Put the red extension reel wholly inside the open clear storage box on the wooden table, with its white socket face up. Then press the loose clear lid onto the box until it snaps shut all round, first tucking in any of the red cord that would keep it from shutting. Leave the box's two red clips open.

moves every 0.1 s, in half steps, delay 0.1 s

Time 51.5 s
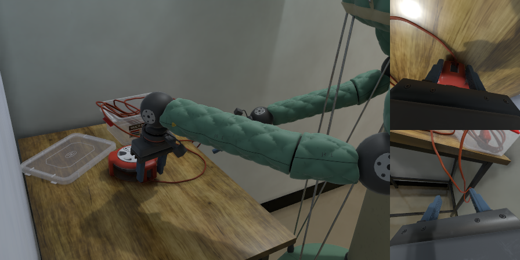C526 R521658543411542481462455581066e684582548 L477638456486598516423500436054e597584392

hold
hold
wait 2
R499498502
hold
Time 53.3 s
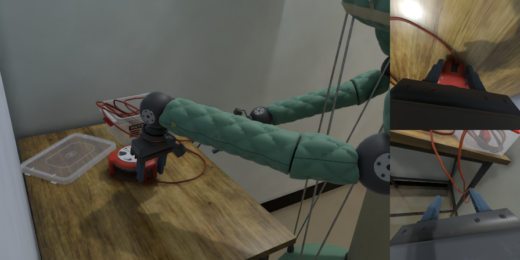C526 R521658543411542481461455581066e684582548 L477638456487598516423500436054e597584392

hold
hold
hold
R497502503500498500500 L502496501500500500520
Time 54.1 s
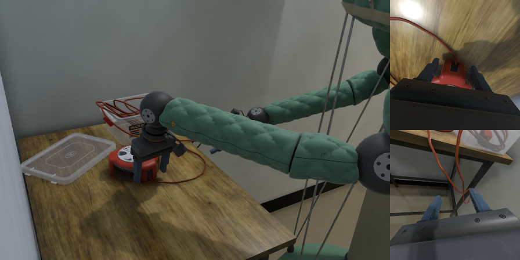C526 R517660545412543479459455579066e680584551 L477638456487598516423500436074e597584392

R475510513501496498500 L504480495499500504500
R476510509501496498500 L506460494e515510518
R476508509501496498497 L509444497501500503494e518512527
R477510507 L503438522510502508500
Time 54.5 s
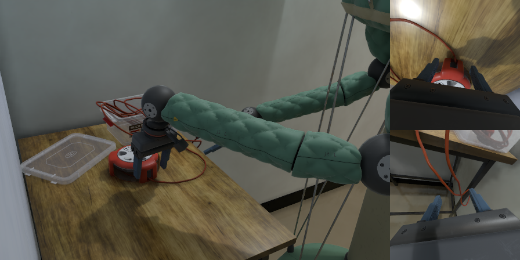C526 R512662547414545477456455578064e674586553 L478631455485598516423499436074e600586394

R478510503501498498500 L490440549520504515484
R479510499 L481444578530506523500
R482510498 L476448591536506526490e511512537
R480508496 L475448603539508528500e509512543
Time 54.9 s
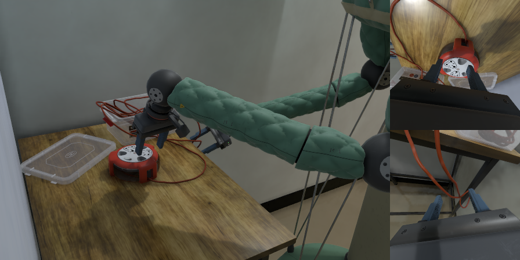C526 R507665548414546476455456577063e669588554 L474619470473589535421500439048e603588400

R481506494500500500497 L471446602539508530489e507510549
R485508495 L468452603543506531500e507510555
R489506496 L462462601543504531486e505508556
R494500498500500500460 L455476599544504531500e498506558
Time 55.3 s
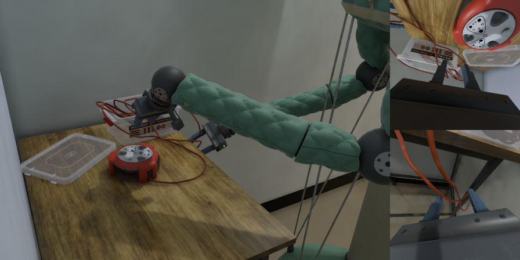C526 R503667547414546476455456578060e665589553 L467610492458567561418500443023e605590411

R500498500500500500460 L450490593544502531493e488502557
R503498499500500500461 L455506574538500525500
L465516554527500519500
L479524531515500511500
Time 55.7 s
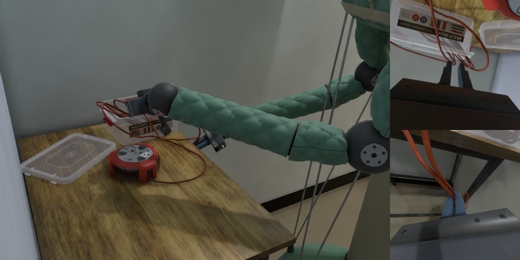C526 R503667547414546476455456578004e665589553 L457610509449541576417500444016e603590421

L492524512
L499518502
L502510501
L502504501
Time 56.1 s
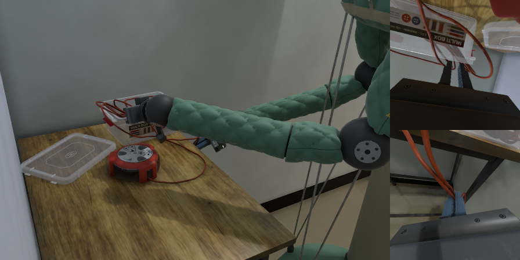C526 R503667547414546476455456578004e665589553 L456614510448538577417500444016e602590423

L503502499
R500498500
hold
R502496501
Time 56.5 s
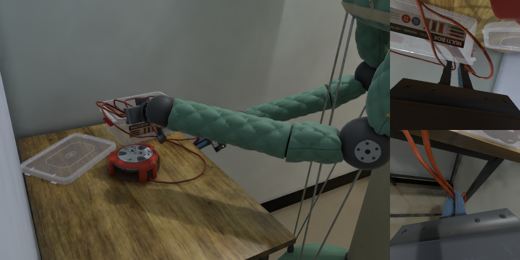C526 R503667547414546476455456578004e665589553 L456614510448537577417500444016e602590423

R508488502501500496500 L503502499
R516476508502500492500
R532458517508498490500
R546440526512496489500e543486464
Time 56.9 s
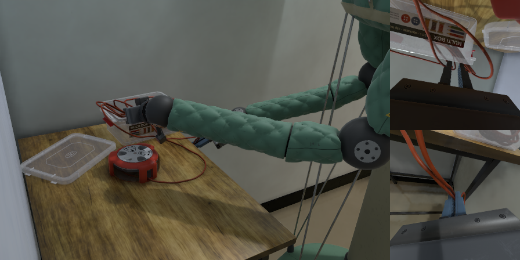C526 R506662549417550477452456576004e668588546 L456614511448537577417500444016e602590423

R550424527517494487500e551484487
R542414526521490488500e543484497
R527406521525488489500e531488521
R515400513527484488500e517494526
